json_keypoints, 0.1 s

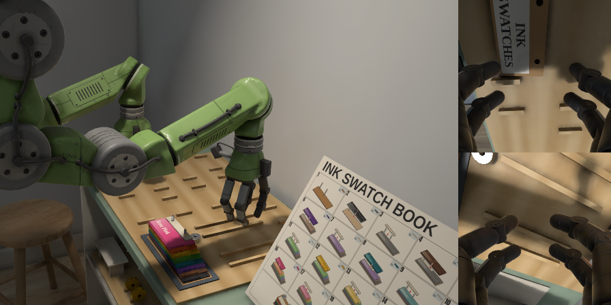R 517 -136 822, 0 -1 -100, 89 46 0, 31, tips 18 -24 146, 18 24 146, -18 24 146, -18 -24 146. L 394 230 790, 0 0 -100, 100 -8 0, 68, tips 18 42 146, 18 -42 147, -18 -42 147, -18 42 146. Base. Camera -12 -979 1368, 46 80 -38, 88 -48 5
{"right": {"points": [516.6, -134.4, 941.6, 494.2, -148.0, 821.7, 539.9, -124.4, 821.5], "thumb": [18.5, -23.8, 146.3], "index": [18.4, 23.7, 146.2], "middle": [-18.4, 23.7, 146.3], "ring": [-18.4, -23.9, 146.3]}, "left": {"points": [394.2, 229.5, 910.5, 438.1, 226.2, 790.4, 350.0, 232.9, 790.5], "thumb": [18.4, 42.1, 146.4], "index": [18.4, -42.3, 146.5], "middle": [-18.4, -41.9, 146.5], "ring": [-18.4, 41.9, 146.4]}, "base": [0.0, 0.0, 0.000]}

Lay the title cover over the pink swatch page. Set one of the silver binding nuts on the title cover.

{"right": {"points": [567.2, -145.5, 932.6, 554.5, -166.4, 812.4, 589.4, -128.4, 813.1], "index": [18.4, 23.8, 146.1]}, "left": {"points": [394.0, 229.6, 910.5, 437.8, 226.3, 790.4, 349.6, 233.0, 790.6], "thumb": [18.4, 42.3, 146.4], "index": [18.4, -42.8, 146.6], "middle": [-18.4, -42.5, 146.5], "ring": [-18.4, 42.4, 146.4]}, "base": [0.1, -0.1, 0.000]}
